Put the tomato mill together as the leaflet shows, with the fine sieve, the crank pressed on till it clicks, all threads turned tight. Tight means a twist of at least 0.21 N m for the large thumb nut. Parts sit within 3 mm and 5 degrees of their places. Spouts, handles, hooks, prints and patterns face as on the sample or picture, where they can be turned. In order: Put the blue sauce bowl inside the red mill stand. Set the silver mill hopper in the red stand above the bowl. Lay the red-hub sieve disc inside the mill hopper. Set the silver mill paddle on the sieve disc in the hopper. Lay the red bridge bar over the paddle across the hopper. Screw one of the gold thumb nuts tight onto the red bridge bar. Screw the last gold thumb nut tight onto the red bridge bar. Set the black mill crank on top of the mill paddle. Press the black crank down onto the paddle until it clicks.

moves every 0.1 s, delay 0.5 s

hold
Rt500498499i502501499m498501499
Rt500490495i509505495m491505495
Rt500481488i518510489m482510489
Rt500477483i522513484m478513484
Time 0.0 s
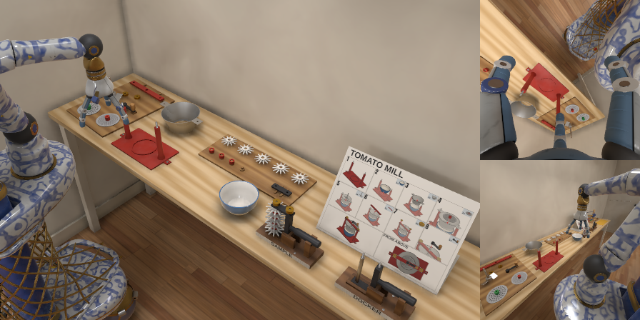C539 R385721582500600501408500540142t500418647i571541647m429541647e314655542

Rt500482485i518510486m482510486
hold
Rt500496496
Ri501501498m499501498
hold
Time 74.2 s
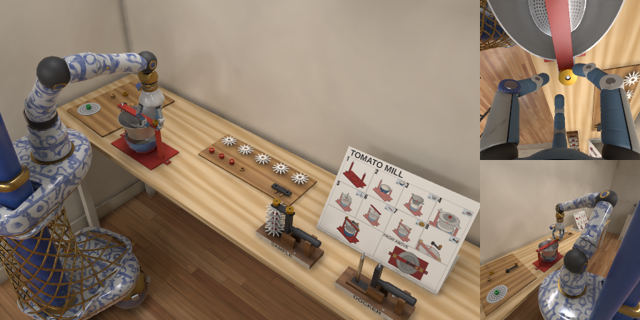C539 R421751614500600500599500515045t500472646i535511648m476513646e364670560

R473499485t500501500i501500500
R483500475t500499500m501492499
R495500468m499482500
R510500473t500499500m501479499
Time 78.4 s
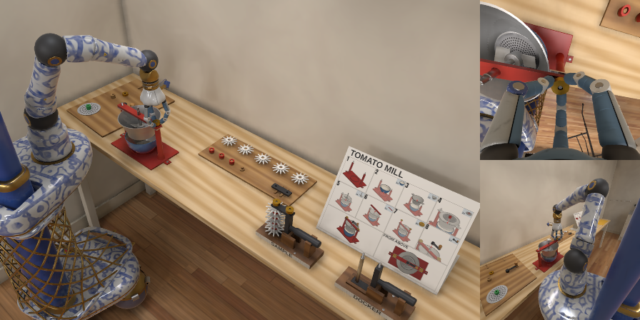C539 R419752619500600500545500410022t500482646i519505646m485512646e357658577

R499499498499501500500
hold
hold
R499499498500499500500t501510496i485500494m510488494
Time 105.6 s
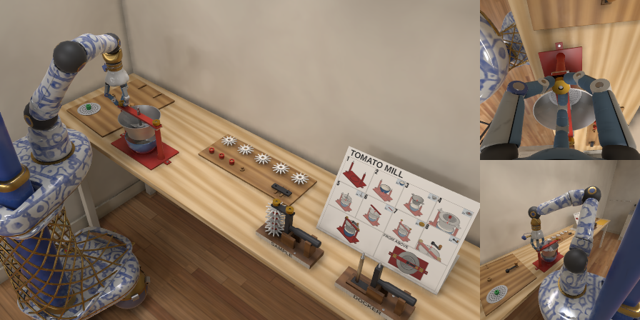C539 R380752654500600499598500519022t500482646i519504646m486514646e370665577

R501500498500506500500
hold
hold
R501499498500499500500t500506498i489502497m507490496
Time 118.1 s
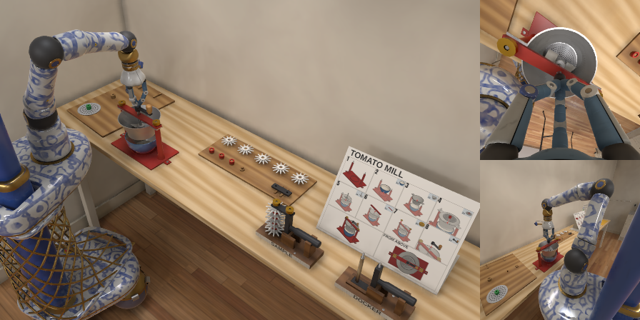C539 R399742637501600500577500437000t500495646i505503646m495503646e356659571

R500512499
R500505499t500524483i469482472m530482473
R500495499t500510492i483489486m517490486
R500482500t500481500i513507499m488507499
R500468500t500461501i534519501m466520501e493497499
R500462500t500464502i536521502m465521502e493497499
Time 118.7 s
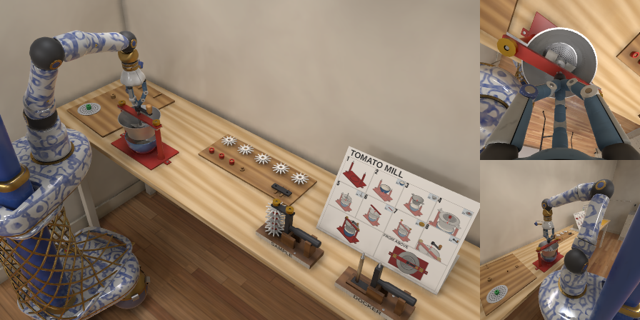C539 R399742637501600500577500437000t500495646i505503646m495503646e356659571

R500463500t500472501e494497500
R500468501i513508499m487508499e496497502
R500476501e497497503
R500484500e498498502
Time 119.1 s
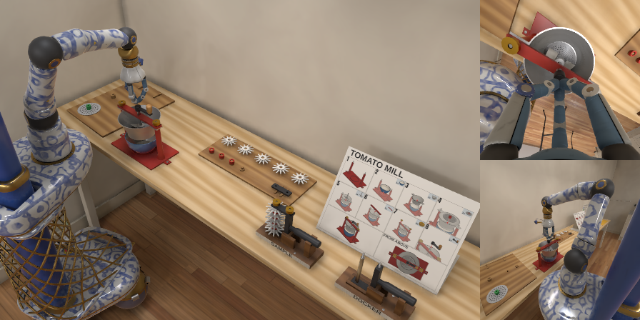C539 R400735637500600500578500437018t500480646i513507645m487507645e354659571

R499492500i501501500e499499501
Re500500501
R500500500
hold
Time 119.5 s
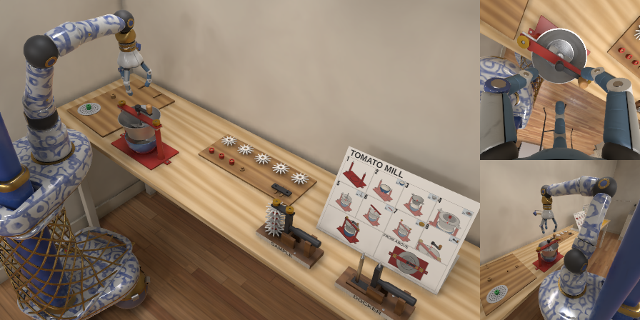C539 R400721637500600500578500437078t500452647i541523647m459523647e352658571

hold
hold
hold
hold
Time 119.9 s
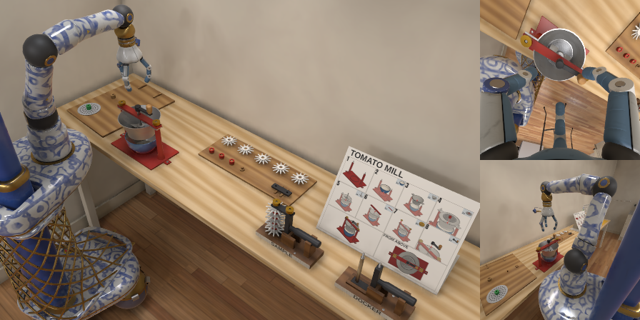C539 R399719637500600500578500437080t500452647i541524647m459524646e351657571

hold
hold
hold
hold
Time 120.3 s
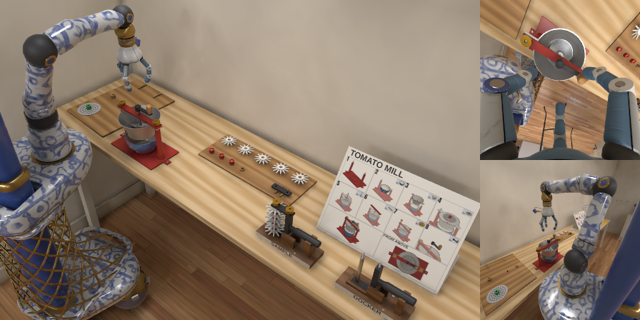C539 R399719637500600500578500437080t500452647i541524647m459524646e351657571

hold
hold
hold
hold
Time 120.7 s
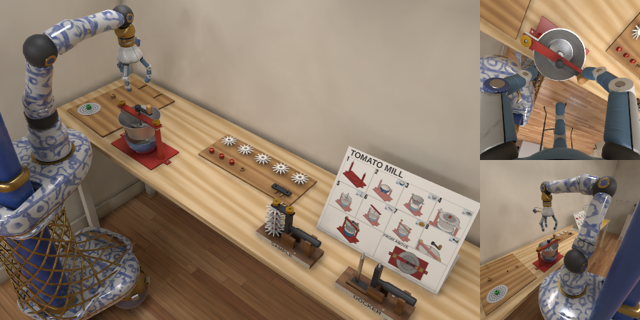C539 R399719637500600500578500437080t500452647i541524647m459524646e351657571

done
